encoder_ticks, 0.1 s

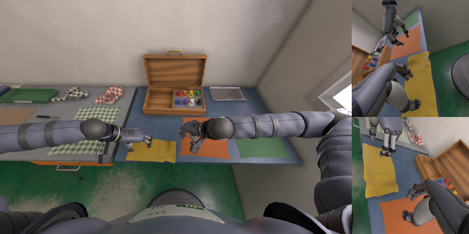R joints 76 46 -99 133 39 -59 56, 392 -59 84, 0 0 -100, 73 69 0, 32, tips 15 23 124, 24 70 126, 6 70 125, -10 41 65, -21 39 59. L joints 89 70 -116 134 71 -34 -2, 355 166 74, 0 1 -100, -37 93 1, 57, tips 15 -11 124, 24 -83 125, 6 -83 125, -10 -40 66, -21 -39 59. Torso joints 687. Base. Head 0 52. Camera 126 0 592, 62 0 -78, 0 -100 0
2911,2572,918,3565,2495,1377,2688,32,15,23,124,24,70,126,6,70,125,-10,41,65,-21,39,59,3059,2842,730,3569,2861,1656,2027,57,15,-11,124,24,-83,125,6,-83,125,-10,-40,66,-21,-39,59,687,0,0,2048,2047,2635

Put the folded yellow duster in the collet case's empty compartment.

2945,2629,912,3548,2570,1445,2583,32,15,23,124,25,69,126,6,70,125,-10,40,66,-21,39,59,3080,2806,731,3531,3007,1650,1849,57,15,-11,124,24,-83,125,6,-83,125,-10,-41,65,-21,-39,59,687,0,0,2048,2047,2635
